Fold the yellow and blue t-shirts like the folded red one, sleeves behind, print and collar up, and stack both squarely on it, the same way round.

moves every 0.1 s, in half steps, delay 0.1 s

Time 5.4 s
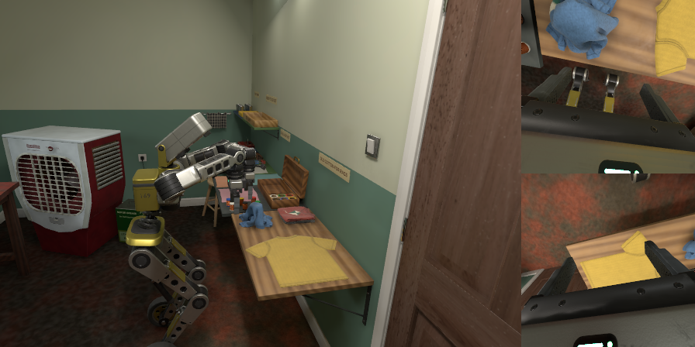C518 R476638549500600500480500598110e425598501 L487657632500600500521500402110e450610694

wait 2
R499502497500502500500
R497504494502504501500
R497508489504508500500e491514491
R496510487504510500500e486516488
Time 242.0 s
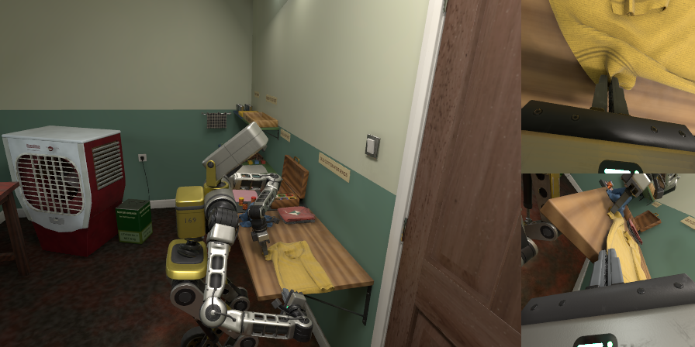C518 R528704504481512598540410519002e467685451 L511703569520598504520500402005e518639636

R506486501493504530500 L506482501498500512500
R509486500492504532500 L508482502497498514500
R511486501492504532500 L510482503497500514500
R512486502494506533500 L512482504497500514500
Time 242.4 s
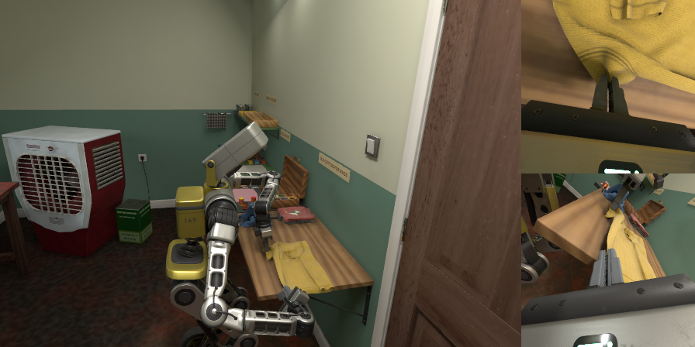C518 R529701504481513597557421522002e468683449 L512700569511599502521500402005e518638638

R514486503493506535500 L513482505497500514500
R514488503491504534500 L514484503496500516500
R514488503491504534500 L514486503496500516500
R515490501493506535500 L514488503499500515500
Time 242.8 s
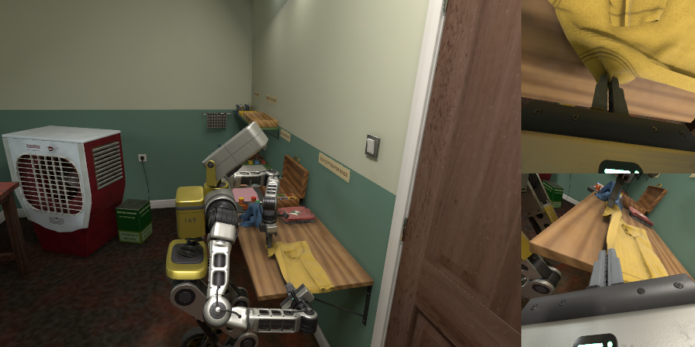C518 R532698505481514597576439523002e471680447 L515696570500600500520500402005e516637642

R512492502493506535500 L513490505499500515500
R512494502492506532500 L513490505497500514500
R514492503492506532500 L513490505497500514500
R514492503493506535500 L514492503497500514500
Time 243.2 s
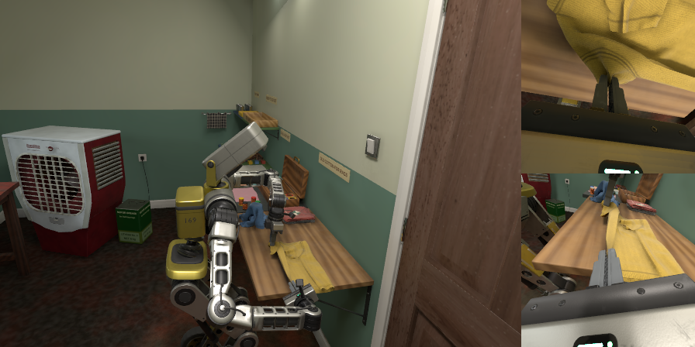C518 R534697505482515597589462523002e474677444 L518693571489599498520500402005e516637643

R512494502493506535500 L514492503497500514500
R512494502493506535500 L514492503497500514500
R514494503491508534500 L514492503497500514500
R514496503492508532500 L514494503497500514500
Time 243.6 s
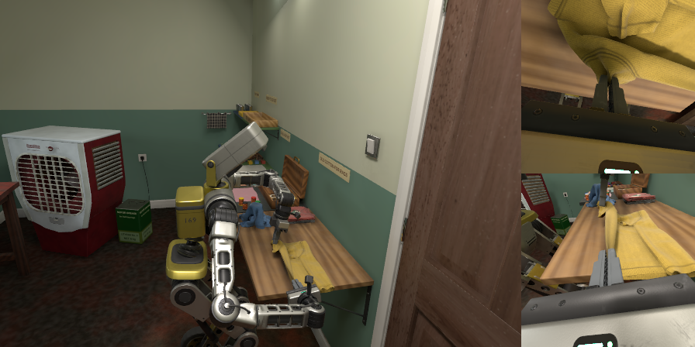C518 R538695506482515597598490519002e477674442 L521691571477597495520500402005e516638644

R514498503494506533500 L513494505497500514500
R514500503493506535500 L513496505497500514500
R514500503493506535500 L512500502498500512500
R514500503493506535500 L512504502498500512500
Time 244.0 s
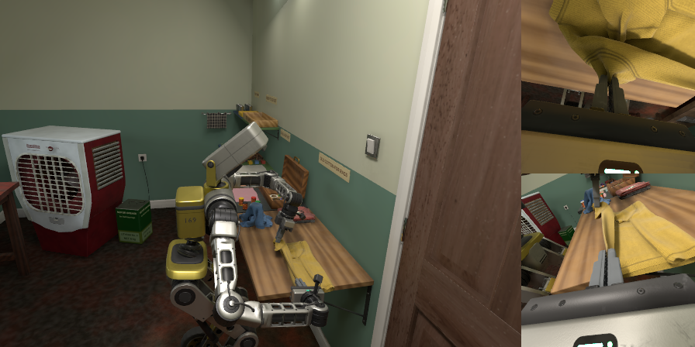C518 R540694507483516597598513515002e480672442 L524690572467594493520500402005e516639643

R514504503493508535500 L512510504498498512500
R512506504491508534500 L512514504498498512500
R512506504492508532500 L510516503496500512500
R514506503494506533500 L510518503496500512500
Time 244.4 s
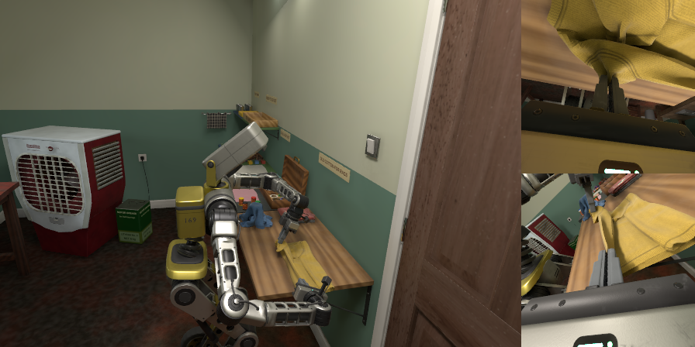C518 R543695507484517597592539509002e483670441 L526692573459591491521500402005e516642642

R514508503493506535500 L512520504499500511500
R514508503493508535500 L512520504499500511500
R514508503493508535500 L510518503498500512500
R514508503494508533500 L510514503498500512500
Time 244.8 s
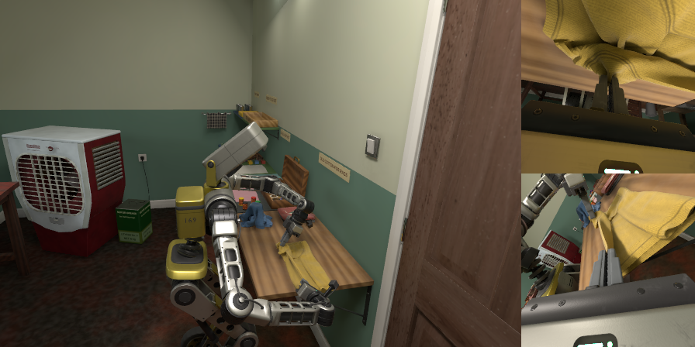C518 R547697508485517597577563501002e487670442 L529696573450586489521500402005e516646639

R513510505495506531500 L510512503498500508500
R512510502495506531500 L510514503498500508500
R512512504495506531500 L510514503498500508500
R514514503495508531500 L510512503500500509500
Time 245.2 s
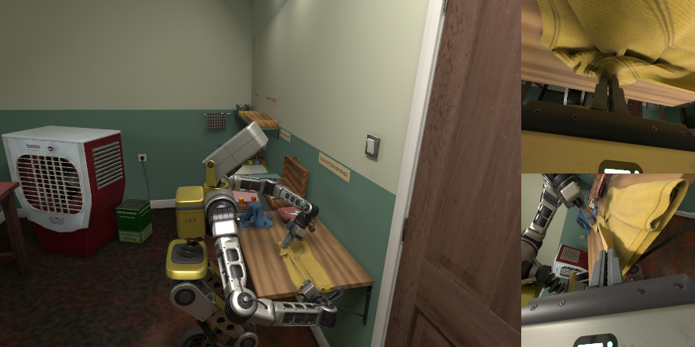C518 R550699509485518597560580495002e490670443 L531699574443582488521500402005e517648636

R514512503495508531500 L510512503500500509500
R512512502495506527500 L510510503498500508500
R510510503497504523500 L508508502499500506500
R508508502497504519500 L506506501500500504500
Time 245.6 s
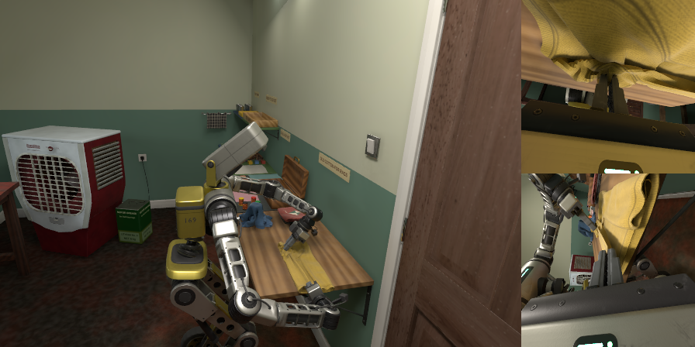C518 R552702510486518597541591490002e492671444 L533701575439578487521500402005e517650633

R504506502498504512500 L502506501498500504500
L502504501499500502500
hold
hold
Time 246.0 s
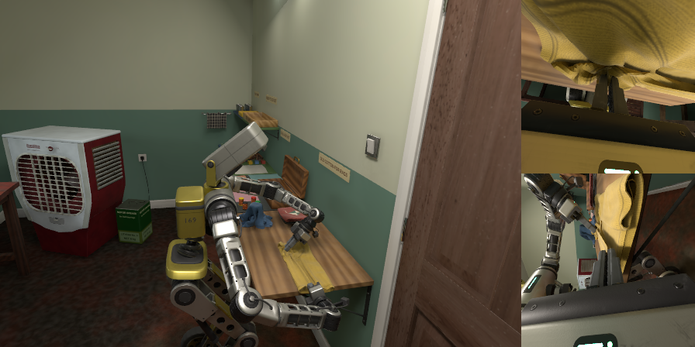C518 R553703510486517598534593488002e493671445 L534702575437576487520500402005e517650632

hold
L500502500501500498506
R501500498500500500515 L500502500502500496514
R501500498500500500505 L502502501501500494504
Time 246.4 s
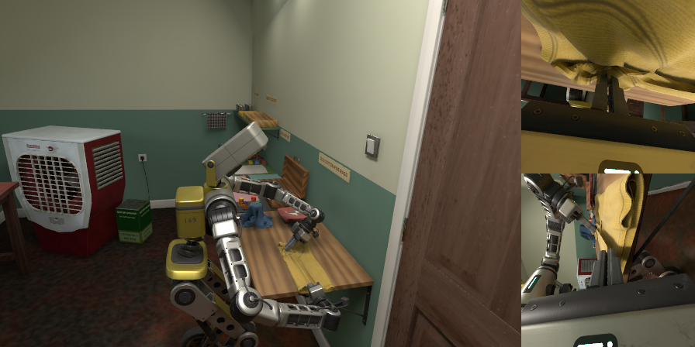C518 R553702510486517598534593488002e493671445 L534702575437577487520500402018e518650632

R500498500 L502498501501500494494
R500498500501498498505 L501498498502498492500
R500498500501498498508 L501496498501498489514
R501498498499500497500 L500496500501500489500
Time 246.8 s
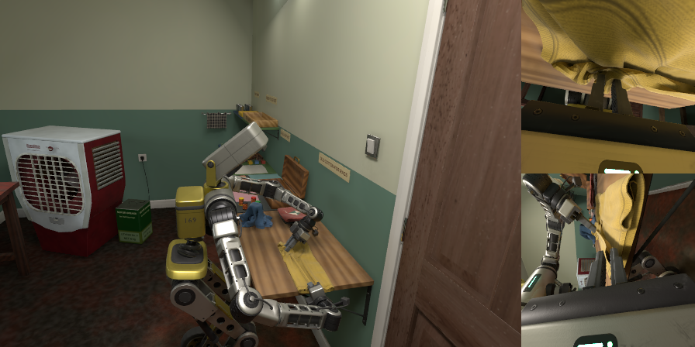C518 R553702510486517597535593489013e493671445 L534702574441580488521500402022e517650633

L498494499503500490500
R500500496501500498500 L496488498504500484500
R501500494 L496480500505500478500
R500498491 L492472498503500477500
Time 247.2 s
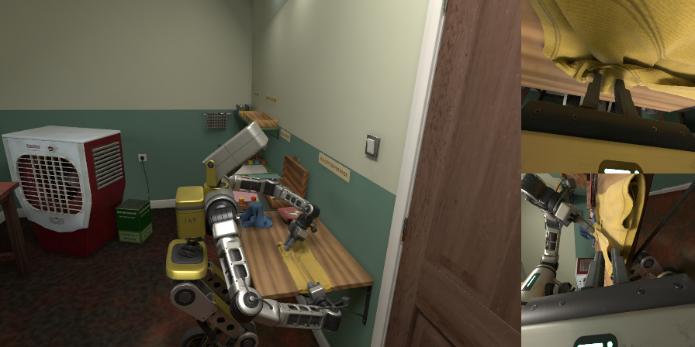C518 R553702509486517598536593489013e493671445 L533699574452587490521500402022e517646638

R501498489 L488470496505500478500
R502498488 L486476497506500476500e496470521
R503498486 L484482496506500476497e498468517
R502498483 L481492497505500478500e495476518
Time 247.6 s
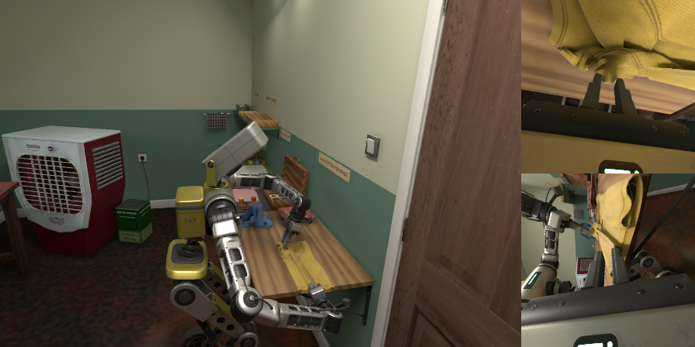C518 R554701507486517598536593489013e493671444 L531695574467594493521500402022e516641641

R503498481 L478502495505500478497e495488513
R503496481 L474506493505500478500
R502498479 L474508493505500478500
R503498481 L482508495504500479500
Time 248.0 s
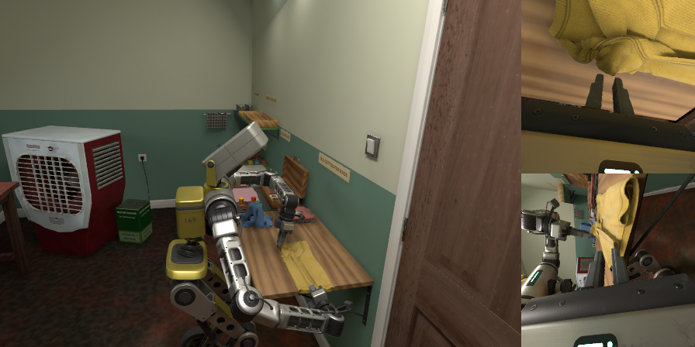C518 R554701502486517598536593489013e493670444 L526695572484599496521500402016e515638644

R501498485 L490510497503500481500
R501498489 L496518500503500486500
R502498492 L497524501502500492497
R501498494 L498526499501500494500
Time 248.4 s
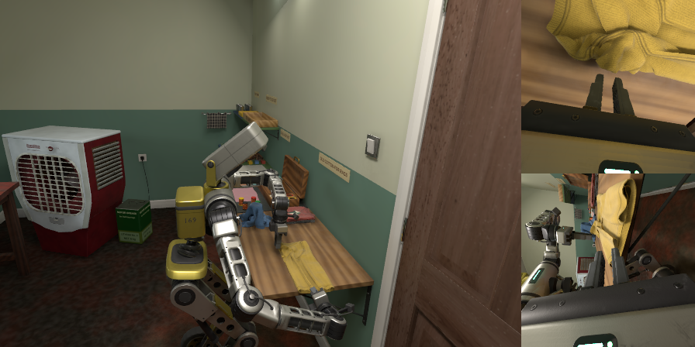C518 R554701499486517598536593489013e493669443 L524698572496600499521500402016e515637644

R501498494 L501526498
L500520500502500496500
R501500498 L504512502502500496500
L508504502
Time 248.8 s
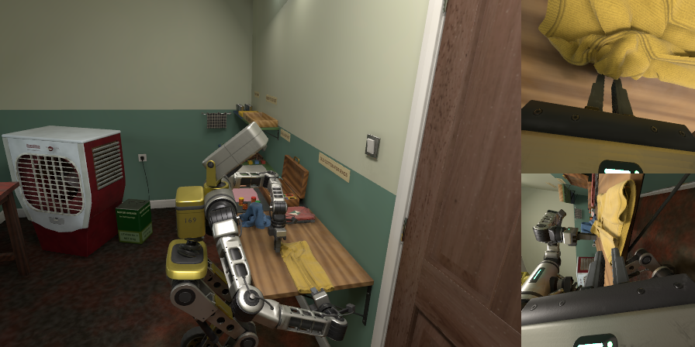C518 R555700498486517598536593489013e494669443 L524703572499600500521500402013e515639643

L514502503
L522500505
L530498507
L535498507
